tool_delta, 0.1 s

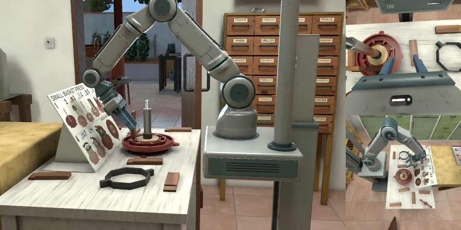R -152 323 1339, 61 79 -1, -4 1 -100, 54. Base. Camera 456, 0 21 98, 100 0 0

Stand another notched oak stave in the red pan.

R491527540501507498500 B500500500
